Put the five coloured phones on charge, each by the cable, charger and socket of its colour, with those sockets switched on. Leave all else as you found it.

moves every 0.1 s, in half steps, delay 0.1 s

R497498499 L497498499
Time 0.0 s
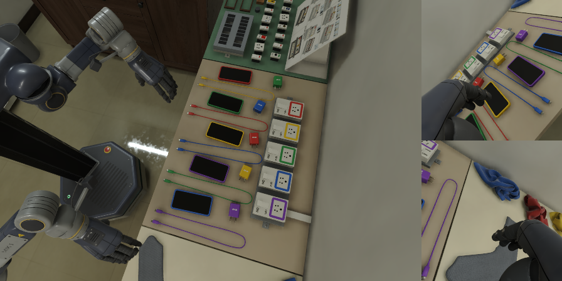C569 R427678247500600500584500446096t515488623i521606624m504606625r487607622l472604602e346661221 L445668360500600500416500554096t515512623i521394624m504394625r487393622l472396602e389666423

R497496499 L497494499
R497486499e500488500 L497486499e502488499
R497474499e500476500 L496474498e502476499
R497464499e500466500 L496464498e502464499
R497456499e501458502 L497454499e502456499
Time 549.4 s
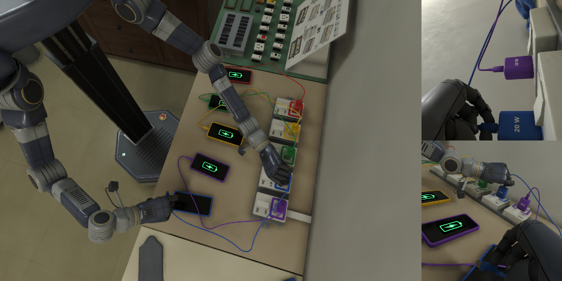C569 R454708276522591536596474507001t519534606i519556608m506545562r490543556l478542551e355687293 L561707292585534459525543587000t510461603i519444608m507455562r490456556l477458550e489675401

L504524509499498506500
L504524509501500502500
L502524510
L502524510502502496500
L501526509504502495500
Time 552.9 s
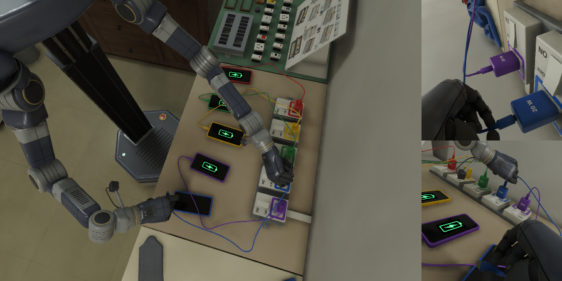C569 R454708276522591536596474507001t518534606i519556608m506545562r490543556l478542551e355687293 L561701292587541474528501596000t518464607i519446609m507457574r490460566l479461559e486677397

Lt501496497i501506496
Lt502487491i503515490m500500498r500500497l500499498
Lt503480485i505522483m500500497l501500497
Lt503478484i505522482m500500497r500500497
Li505521483m500500497r500500497l501499498
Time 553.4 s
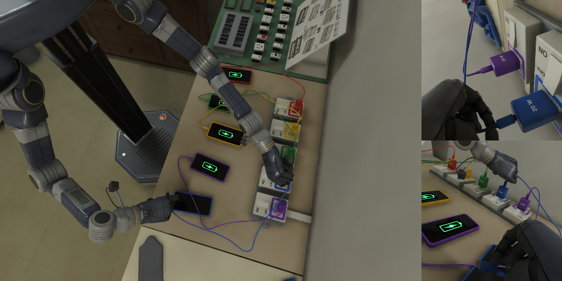C569 R454708276522591536596474507001t518534606i519556608m506545562r490543556l478542551e355687293 L561701292588541474528501596000t517460603i520451606m507457571r490460563l479461557e486677397

Lt505480487i505519485m500500497r500500497l501500498
Lt505479487i505520485m500500497l500500498
Li505520484m500500497r500500497l500500498
Lt505478486i505520483m500500497l500500498
hold
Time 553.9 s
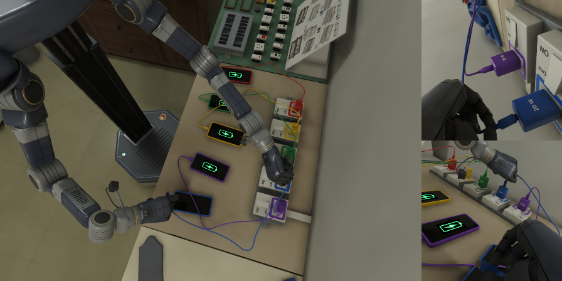C569 R454708276522591536596474507001t518534606i519556608m506545562r490543556l478542551e355687293 L561701292588541474528501596000t516459604i520451607m507457567r490460560l479460554e487677397

Lt505478485i505521482m500500497r500499498l500499498
L498504501503500501500m500499498
L497506499507500500500r500499498
L499508498510500500500m500499499r499499498l500499499
L499510498511500502500
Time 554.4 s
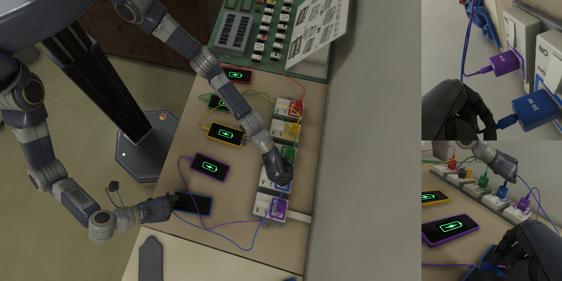C569 R454708277522591536596474507001t518534606i519556608m506545562r490543556l478542551e355687293 L561701292588542476528497596000t516459605i520451607m507456564r490459557l478459552e487676396

L499512498511500502500r499499499
L497514499510500500500
hold
hold
hold
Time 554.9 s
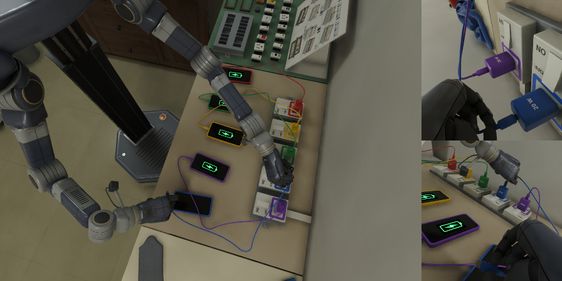C569 R454708276522591536596474507001t518534606i519556608m506545562r490543556l478542551e355687293 L561701291588543478528492596000t516459605i520451607m507455563r490458556l478458551e488675394

L498516504
L498518504
L499522506500500500500
L499524506
L497526507500500500500
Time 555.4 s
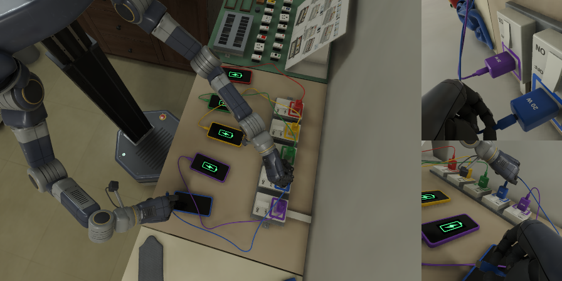C569 R454708277522591536596474507001t518534606i519556608m506545562r490543556l478542551e355687293 L562701291588542477528492596000t516459605i520451607m507455563r490458556l478458551e488675394

L496528505
hold
Lt507478484i505520482r500499500
hold
hold
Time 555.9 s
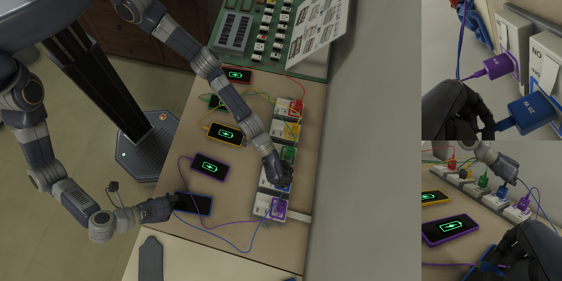C569 R454708276522591536596474507001t518534606i519556608m506545562r490543556l478542551e355687293 L561702291588541477528493596000t514457605i520452607m507455563r490458556l478458551e487675394

Li505521481
hold
Lt508478484
L497506507502500499500i505517484
L493498505t509483487i504515485
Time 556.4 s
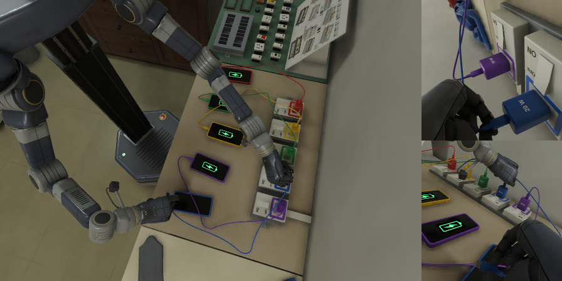C569 R455708276522591536596474507001t518534606i519556608m506545562r490543556l478542551e355687293 L562704291588542477528492596000t512452603i521457605m507455563r490457556l478458551e487675395

L492492503t508492495i502505492m500500502r500501502l500501501
L492486503t504511502i498486501m499501504r500503504l501502503
L492486503t502523504i496472503m499501509r500502508l501502507
Lt503523503i496472503m499501506r500501507
L494494499t507524504i497476502m500500506
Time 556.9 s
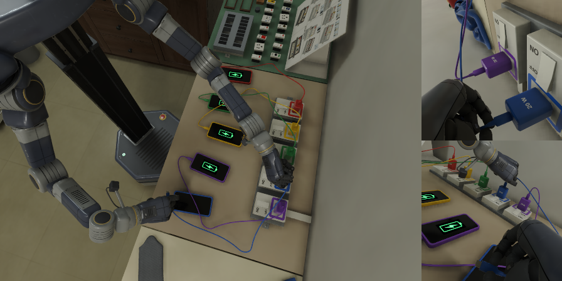C569 R455708277522591536596474507001t518534606i519556608m506545562r490543556l478542551e355687293 L561702291588541478528492596002t513465605i518440607m506457569r490460562l479461556e487676395

Lt504510501i499492501m500499506r500500502l500500502
Lt502503500i500499500r500500502
Lt500499500i500503500m500499504l500500501
Lm500500502
hold
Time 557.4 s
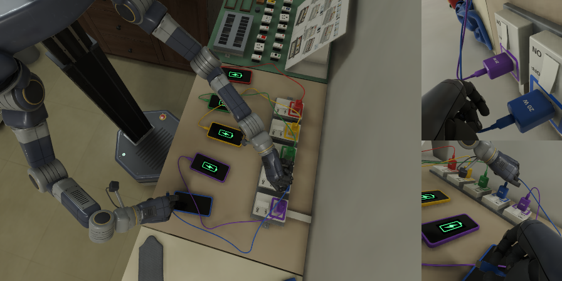C569 R454708276522591536596474507001t518534606i519556608m506545562r490543556l478542551e355687293 L561702291588542478528492596022t517479606i517427607m506456576r490460566l478461559e487676395

hold
hold
Lm500500499
hold
Lm500500499
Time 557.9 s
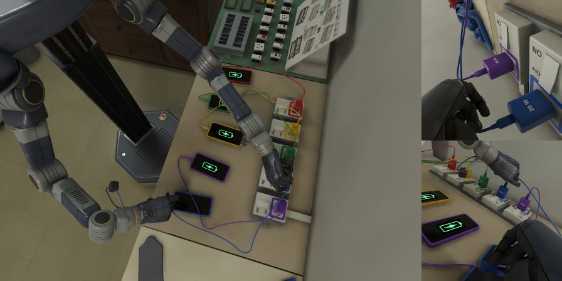C569 R454708276522591536596474507001t518534606i519556608m506545562r490543556l478542551e355687293 L561702291588542478528492596021t517479607i517428607m506456576r490460566l478461559e487676395

Lm500500499
hold
hold
R497502502499508503500 L492494503
R495504503499516503500 L485492506
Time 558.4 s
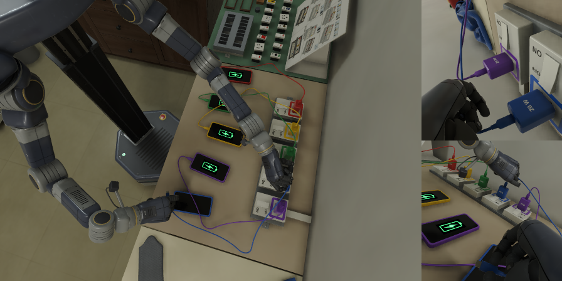C569 R454708276522591536596474506001t518534606i519556608m506545562r490543556l478542551e355687293 L561702291588542478528492596021t517479607i517428607m506456575r490460566l478461559e487676395

R491510504498528504500 L471486508
R489514505499542506500 L458482510499498503500
R486516507500552507500 L447486505502494510500
R483518507498556508500t501513494i503487491 L441492499506490520500
R483516504500558510500t501515493i503485489 L433500488508484533500
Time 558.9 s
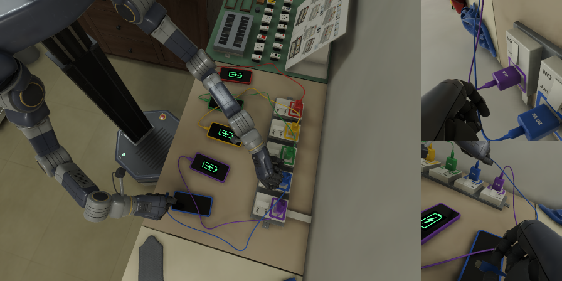C569 R452712277529592526593479471001t518534606i519556608m506545562r490543556l478542551e352694308 L550699292586547481526492596021t517479607i517428607m506456574r490460566l478461559e483681397

R483516504500558510500t502518491i504483487 L428510480511478544500
R482516505501558509500t503520489i505481486 L426512474511476548500
R481516504504558509500t503522487i504480485 L425510472511474551500
R482518505504558509500t504523486i505479484 L423508473508474553500
R485520506504558509500e540490582 L423506473505474553500
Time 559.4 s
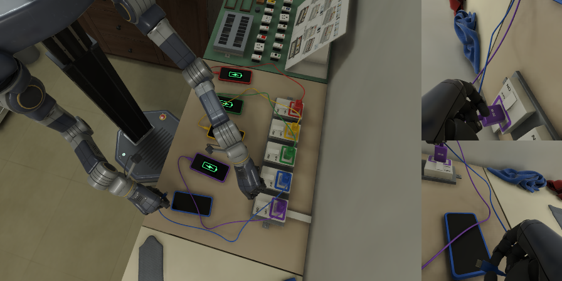C569 R448716277532594512564488424000t517535606i519555607m506545562r490543556l478542551e361701339 L529703287560580503508490599021t517479607i517428607m506456574r490460566l478461559e480677383

R486522505504558509500 L424506475503474554500
R490522502506558508500 L425506476503474554500
R492524503507558507500t503520487i504481486e540486543 L425508476500474553500
R492526503506558505500t503520488i504482487e557480551 L427510475498476553500
R493524505505556504500t503516491i503485490l500501499e562476547 L429514479495476552500
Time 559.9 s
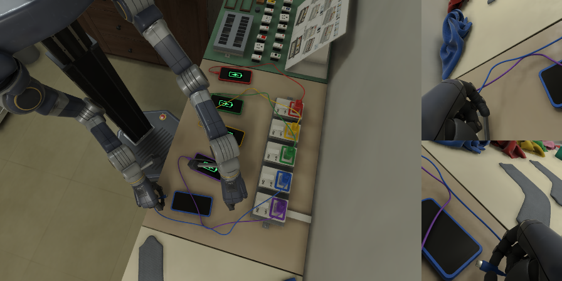C569 R445723278529596501515496401000t517535606i519555607m506545562r490543556l478542551e372697357 L506706280510599514489487599021t517479607i517428607m506456574r490460566l478461559e476670370

R495522503505552504500t502512494i502488493m500501499r500500499e559474537 L430522480493474553500
R494522502504540502500t502510495i502490494e548478523 L436534481492474552500
R496520501504526502500e531484513 L440544483491474550500
R497516502503512501500m500500501 L448550488490476548500
R497510502500504500500 L454546490488480542500
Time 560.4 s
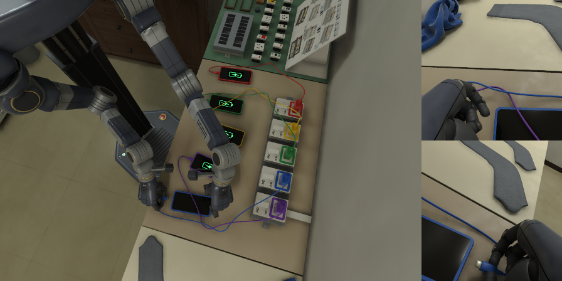C569 R444729278526596495478501403001t517534606i520555607m506546562r490543555l478542550e385691366 L487715274458591504473484595021t517479607i517428607m506456574r490460566l478461559e471672367

R497506502 L468534493491486528500
L481520496494490516500
L490508500498494508500
hold
hold
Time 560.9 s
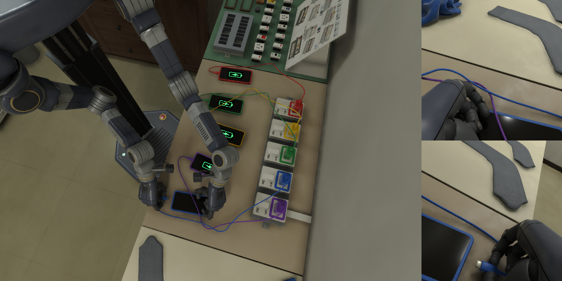C569 R444730278526596494477501403001t517534606i520555607m506546563r490543555l478542550e385691366 L480722272441580494466482592021t517479607i517428607m506456574r490460566l478461559e467676369

hold
hold
R500500500502502503500 L504500502501492497500
R503502501503504508500 L509504503503482493500
R508504502504506512500 L516508506506468488500
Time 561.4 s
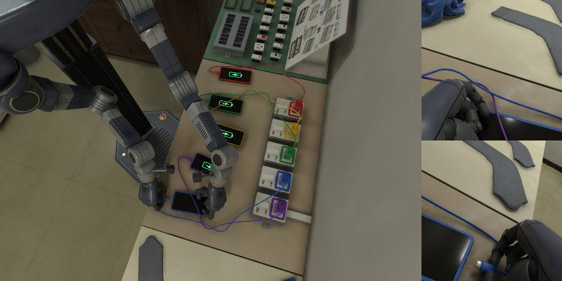C569 R444730278524597495476501403001t517534606i520555607m506546563r490543555l478542550e386691366 L481722272442581491462482591021t517479607i517428607m506456574r490460566l478461559e466677370

R510504500503508515500 L522510504510458486500
R507504500504508512500 L522512504510454486500
R504502499503504508500t503511494i501490494r500500501l500499501 L519514504508456487500
L511518502505470489500
L501522502503484493500
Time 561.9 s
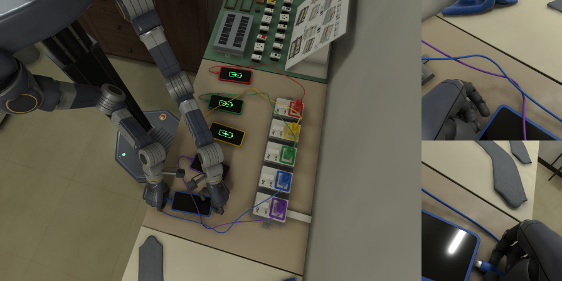C569 R446731278513599497470501404001t518534606i519555607m506546563r490543555l478542550e395688365 L487726272458588479429483568021t517479607i517428607m506456574r490460566l478461559e462683375

L495522503
L492516503500498500500
L493514505
L495518506
R498500501500502500500 L496520508
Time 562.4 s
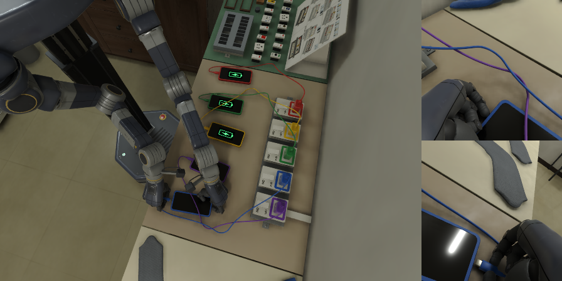C569 R446731278513599497471501404001t519534606i519555607m506546563r490543556l478542551e396687365 L487730272461589477425484564021t518478605i517428607m506456574r490460566l478461559e460684375

L495522506
R500500500500500500500 Lt497501502
Lt497501503
Lt496501503
hold
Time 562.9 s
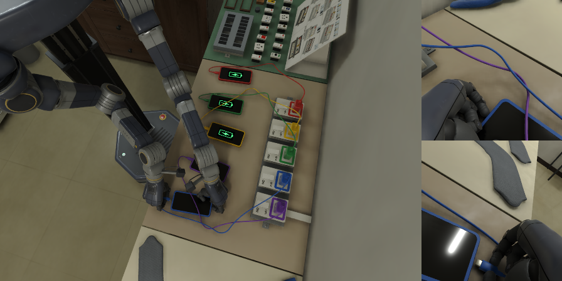C569 R446731278513599497470501405001t519534606i519555607m506546563r490543556l478542551e396687365 L487730273461589477425484564021t519478605i517428608m506456574r490460566l478461559e460685376

Lt495502504
hold
Li500501500
Ri502491495 Lt495502504
Lt495502505
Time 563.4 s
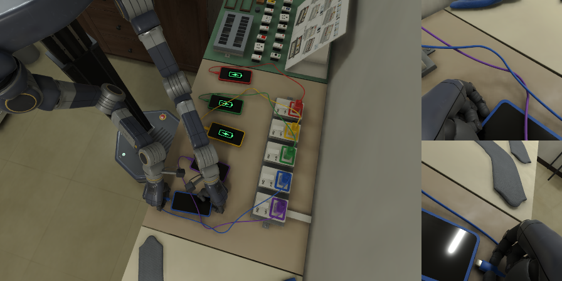C569 R446731278513599497470501405001t519534606i519555607m506546563r490543556l478542551e396687365 L487730272461589476425484564021t518478605i517428608m506456574r490460566l478461559e460684375

hold
Lt495502505
R501500497
hold
Lt495502504
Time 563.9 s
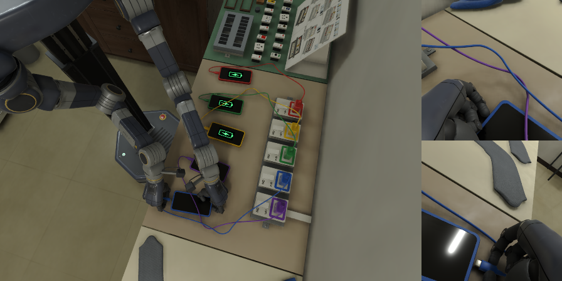C569 R446731278513599497470501405001t519534606i520556607m506546563r490543556l478542551e396687365 L487730272461589476425484564021t517478606i517428608m506456574r490460566l478461559e460684375

hold
hold
R500500500500498500500
hold
R500502500500496500500 Lt494502504
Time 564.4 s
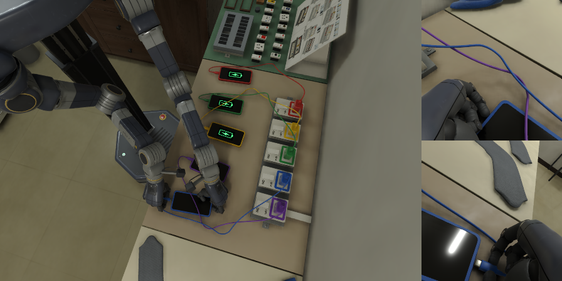C569 R446731278513599497471501404001t519534606i520556607m506546563r490543556l478542551e396687365 L487730272461589476425484564021t517478606i517428608m506456574r490460566l478461559e460684375

R502502499497494499500
hold
R502500499500498500500 L494526509
R503500501
R504500499 Lt495503503
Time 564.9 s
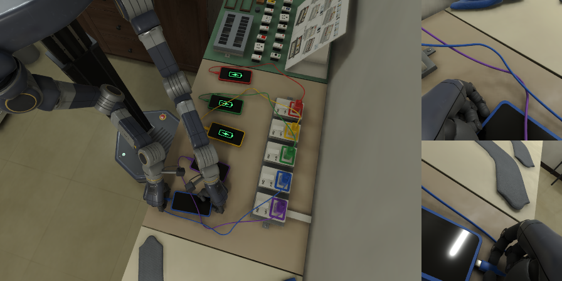C569 R446732277514599496474500403001t519535606i520556607m506546563r490543556l478542551e395688365 L487729272461589476425484564021t517478606i517428608m506456574r490460566l478461559e460684375

R507500500
R507500500t502512494i501489494 L493526507
R508500502t503515492i501487492 L491526508
R508498502t503517490i502485490
Rt504520488i504483489
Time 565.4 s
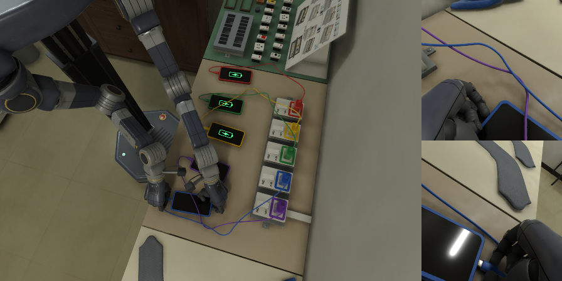C569 R447732278513599496474500403001t518535606i519556607m506546563r490543556l478542551e396688365 L487729272461589476425484564021t516477606i517428608m506456574r490460566l478461559e460684375

R506500498t504522487i504481487
Rt505523485i505480485
Lt495504503
hold
Ri505480486
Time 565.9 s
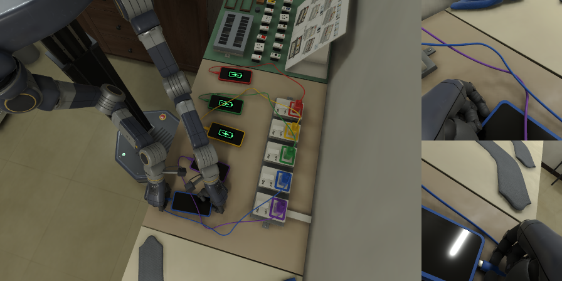C569 R447731277513599496474500403000t518535606i519556607m506546563r490543556l478542551e396688365 L487729272461589476425484564021t516477606i517427608m506456574r490460566l478461559e460684375

hold
R506500501501496497500
R506500498499494496500
R506500498498496494500 L491526508
R507500500500496493500 Lt495505503
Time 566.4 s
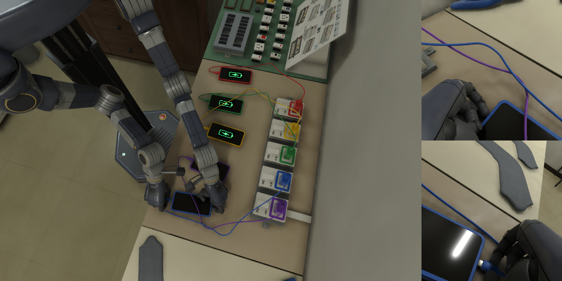C569 R448732277516599496476500403000t518535606i519556607m506546563r490543556l478542551e395688365 L487730272461589476425484564021t516477606i516427608m506456574r490460566l478461559e460684375

R508500502499498496500 Li500502499
R510500500498500497500
R511500502499502498500 L490526510t499500501i501504499m500500499r500500499
R511500502500502500500 L487526509t500495500i501508498m500500497r500500497l500500498
R511498502504504502500 Lt501490498i502512496l501500497
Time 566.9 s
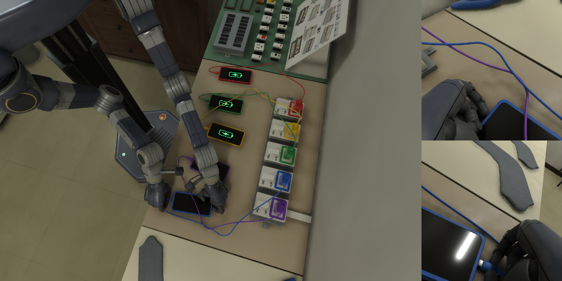C569 R448732277518598496476500403000t518535606i519556607m506546563r490543556l478542551e394689365 L487730272461589476425484564020t517477605i516426607m506456573r490460565l478461559e460685376

R511498502505504504500 L486526507t500489498i502515495m500500497r500500497
R511500502501500502500 Li502514495m500500497r500500497l501499497
R509498503498496497500 L483524507t499496500i502512496m500500497r500500497
R508498502 Lt498500502i501509498m500500497r500500497l500500498
Lt498503503i501507499m500500497r500500497l500500498
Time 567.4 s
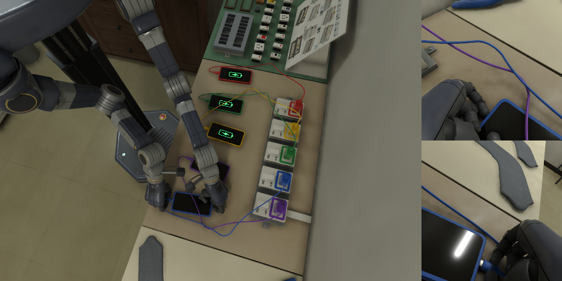C569 R448732277517598496475501403000t518535606i519556607m506546563r490543556l478542551e395688365 L487730272462589476424485564012t519469602i517428607m506456569r490460561l479460555e460685376

Lt498505503i501505499m500500497l500500498
Lt498507503i501504499m500500497r500499497l500499498
Li500503500
Lt497508504i500502500m500499499r500498500l500499500
Lt497507504m500500502r500499502l500500501
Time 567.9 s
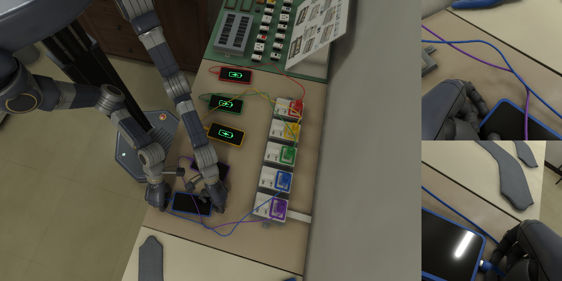C569 R448732277517598497475501403000t518535606i519556607m506546563r490543556l478542551e395688365 L487730273462589476424485564014t519471602i517427607m506456565r490459557l478459552e460685376

R508500502499496498500 Lt497507504i500502500m500500503r500500503l501501502
R508500502499492496500 Lt497505503i500504500l501501502
R510500500501490494500 Lt498502503i501507499m501500500r499500500l501500500
R512500499499490496500 Lt498499502i501510498m500499498r500499498l500499499
R513500501 Lt498498502m500500497l500499498
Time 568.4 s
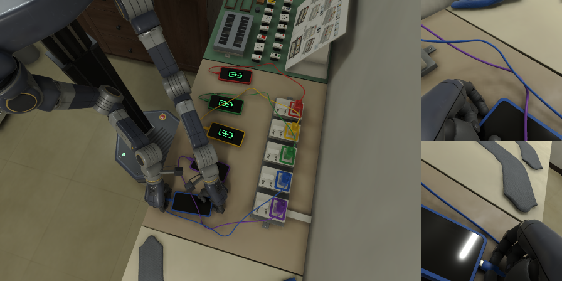C569 R448732277520598497479501402000t518535606i519556607m506546563r490543556l478542551e393689365 L487730273462589476424485564017t519473603i516426607m507456567r490459560l479460554e460685376

R514500503501498497500 Lm500500497r500499497l500499498
R517500503 L483524507t498500502i501509498m500500497
Li501508498m500499498l500499499
R518498505501500502500 L482524505t498501502r500499499
Rt504522485i505479485 Lt498502502l500500499
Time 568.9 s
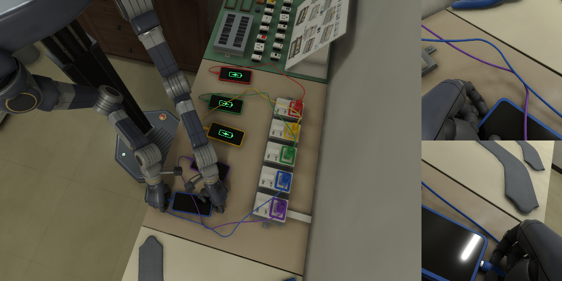C569 R449732277520598497480502402000t517536606i519556607m506546563r490543556l478542551e393689364 L487730273462589476424485564017t519472603i516425607m506455563r490458557l478458552e460685376

R517498503 L480524506i501507498
R515500504501498497500
Li501508499
R515500504499498498500 Lt498501502i501509498
Lt498500502i501510498
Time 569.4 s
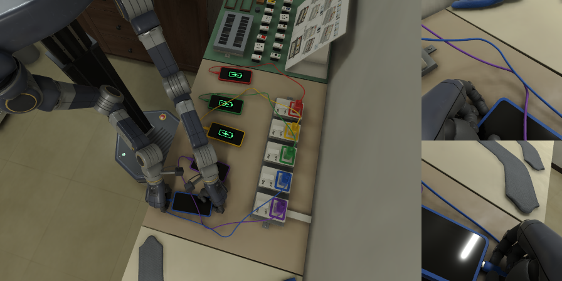C569 R449732277520598497479502402000t516536605i519556607m506546563r490543556l478542551e394689365 L486730273462589476424485564017t519472603i516425607m506455563r490457556l478458551e460685376

hold
hold
R515500504501500497500
R518500505501502497500
R519500506499504496500
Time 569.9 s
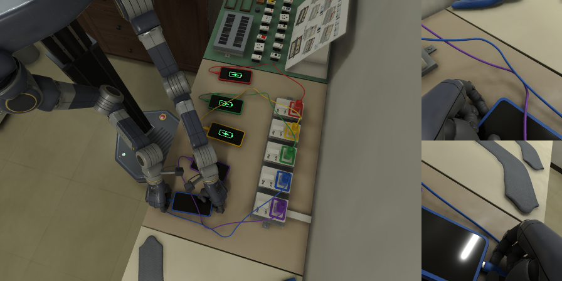C569 R449732277521598497478502402000t515536605i519556607m506546563r490543556l478542551e394689365 L486730273462589476424485563017t519472603i516425607m506455563r490457556l478458551e460685376

R521500505498504494500 L480524506
R522500507501502497500 Li502511498
R523498506502502499500 L477526506t499500502
R522498504503500501500 Lt499499502i502512497
R521498505503500501500
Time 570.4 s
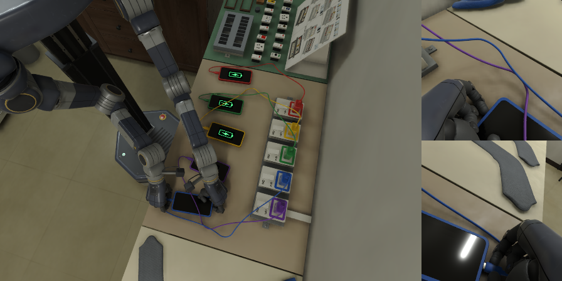C569 R451732277522598497473503404000t514536605i519556607m506546563r490543556l478542551e396687365 L486730273462589475424485563017t518471603i516424607m506455563r490457556l478458551e460685376

R518498505500498500500 L476526507
R518500505499496498500
Lt499499502i502513497
Lt499498501i502515496
Lt499497501
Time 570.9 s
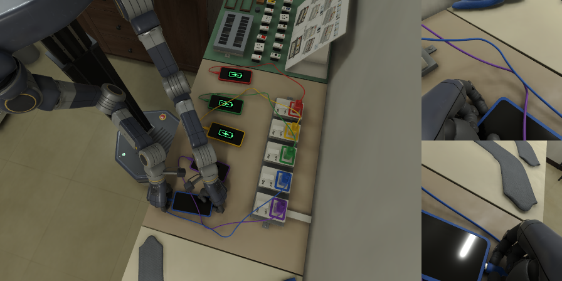C569 R451732277521598497473503404000t513536605i519556607m506546563r490543556l478542551e396687365 L486730273462589475424485563016t518470603i516424607m506455563r490457556l478458551e459685376

hold
hold
R515500504
R512500504
R508500502
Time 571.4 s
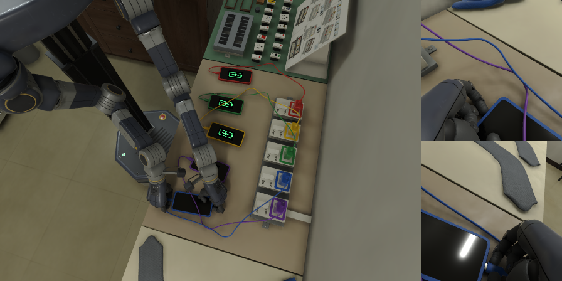C569 R451732277521598497473503404000t513536605i519556607m506546563r490543556l478542551e396687365 L486730273462589475424485563016t518470603i516424607m506455563r490457556l478458551e459685376

R506500501499498498500t506517490i504483489
R503500501t502506497i501493497
R500500500t500499500i500501500 L477526506
Rt500498500i500502500 Lt499499501
R503502501t501496500i500503500 Lt499499502i502513497
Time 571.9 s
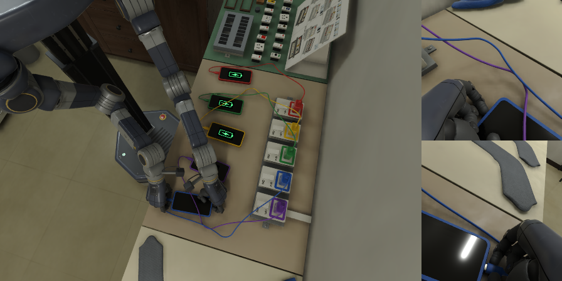C569 R450731277522597496474502403001t513535605i518558608m506546563r490543556l478542551e395688365 L486730273462589475424485564015t519470603i516425607m506455563r490457556l478458551e459685376

Rt501496500i500503500 Lt498500502i502510497
R498502501501498497500t502493500i499508500m500499505r500498503l501498502 Lt498502503i501507499
R492502503499496491500t503496501i499509500m500499506r500497504l501497503 Lt498504503i501506499
R487502502496494488500t503497501i498508500m500500506r500499505l500499504e454522497 Lt497505503i500504499
R482504503495494486500t503499501i499505501m500500506r500499503l500500503 Lt497505503m500500502r500501501l501500501
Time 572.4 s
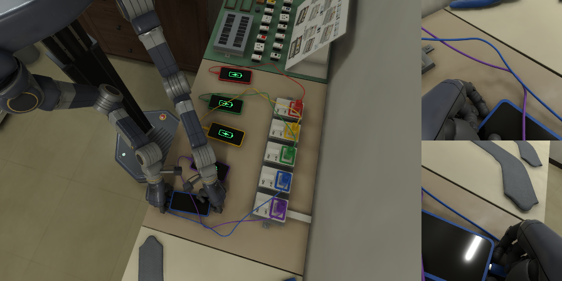C569 R450732277527596496476502403011t516528606i518565607m506545568r490541559l478539553e392689366 L485730273461589476425485564015t520472603i517428607m506455563r490457556l478458551e459685376

R482502503494494485500t502503501i500498501m500499506r500500506l501500506 Lt497505503i500501500m500501503r500501502l501501502
R482504503497494485500t500504501 Lt497505504m500501504r500501503l501501503
R484504501496496488500i501496500 Lt497505504m500501504r500501503l500501503
R490502500497498492500t499503500i500496500 L493522507i500500501m500500504r500501503l500501503
Ri500495500 L495522506t497504503i500501500m500500503r500501503l500501503
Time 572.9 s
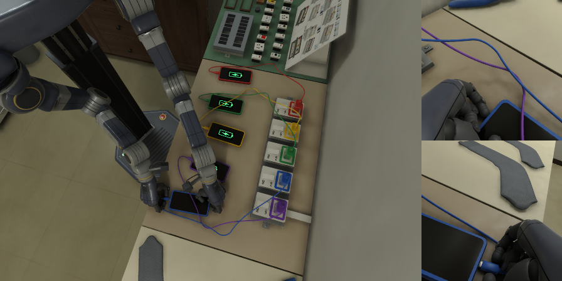C569 R447731278539592493482500402007t518532606i518564607m506544574r490541566l479539560e378694365 L485730273461589476425484564015t520473603i517429607m506456567r490458560l478460554e459686376

L496522508t497504503m500500502
Rt499501500i500495500 L497522507m500500502r500501502
Rt500502500i501495500 L498520508i500499500l501500501
L500520507t496505503i500498501m500500504r500501503l501501503
Rt500503498i501497498l500500499 L500520507t495505504
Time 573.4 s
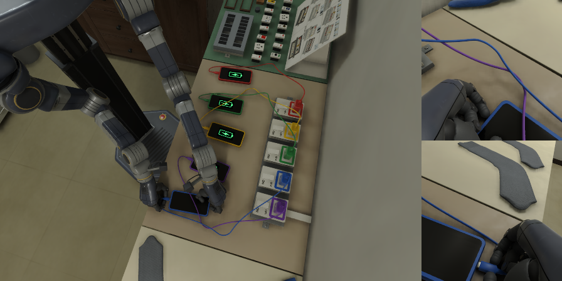C569 R446731278540592493482500402002t518534606i518558608m506544574r490541566l479539560e377694365 L485731272461589477425484564017t520475603i517430607m506456571r490460563l479461557e460685376

Rt501512493i502489493m500500497r500500498l500500498 L501518509t494506504i499498501l500500502
Rt502520487i504482487r500500497l500500497 L501520509t493505504r500500501
Rt502517490i503484489m500500497l501500497 L501520509t492505504
Rm500500497r500500497 Lt491505504
Rm500500497r500500497l501501497 Li500501500
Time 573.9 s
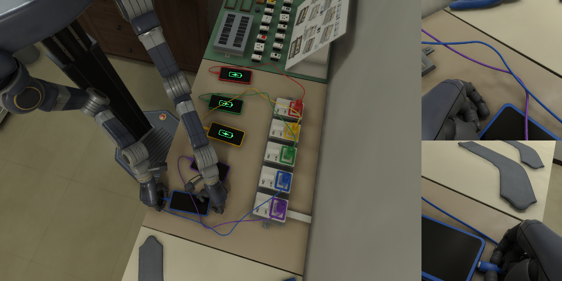C569 R446732278540592493482500402000t518536605i519558607m506544571r490541563l479539557e377694365 L486730272461589476425484564021t520478605i516427608m506456574r490460566l479461559e460685375

Rt501512493i502487492m500500497 Lt491504503
Rt500508496i501491495m500500497r500500497l500500498 Lt490504503
Rt500510494i501488493m500500497l500500498
Rt500508496i500490494m500500497r499501497l500500498 Lt490503503
Rt501509495m500500497l500501498 Lt490503503
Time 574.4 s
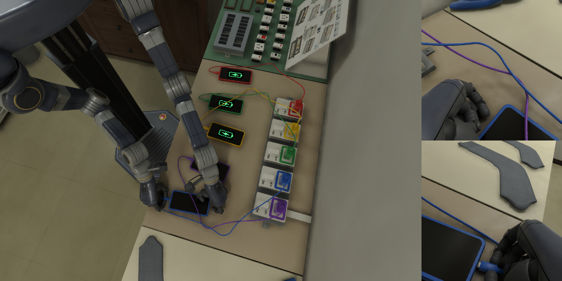C569 R446732278540592493482500402000t518535605i518557607m506544566r490541558l479540553e377694365 L486730272461589476425484564022t517480606i517428608m506456574r490460566l479461559e460685375

Rt501508496i502491495r500500499
Rt501503499i501497499m500500501r500500501l500500501 Lt491502503
Rt500499500i500501500r501499501 Lt492501503
Rt500498500i500502500
Rt499496500i499504500 Lt493500503
